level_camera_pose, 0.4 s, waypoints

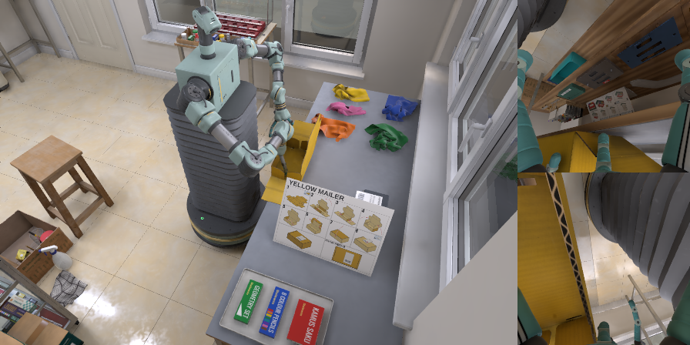R 38 1262 1222, -21 96 17, -55 -26 79, 142, tips 0 -109 127, 96 55 129, -97 56 127. L 121 1309 1470, 19 89 -41, 61 22 76, 142, tips 0 92 141, 79 -46 141, -78 -45 142. Base. Camera 2036, -2 75 67, 100 3 0
R509816556479596517445474579142t500500500i500500500m500500500 L530827617519589459561522576142t500500500i500500500m500500500 B500500500

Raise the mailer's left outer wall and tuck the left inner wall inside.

R508818556471593524446463576142t500508507i499499500m500499501 L534810616507596474575512565142t500500499m497499497
